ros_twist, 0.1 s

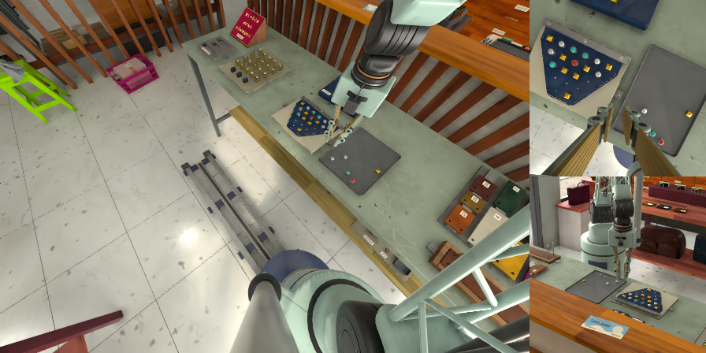R 529 246 938, 1 2 -100, -4 -100 -2, 22. Camera 34 243 1457, 38 24 -89, 52 -85 0

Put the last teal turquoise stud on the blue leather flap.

twist: {linear: {x: -0.126, y: -0.201, z: -0.012}, angular: {x: 0.01, y: 0.01, z: 0.45}}
gripper: {position: 0.022}
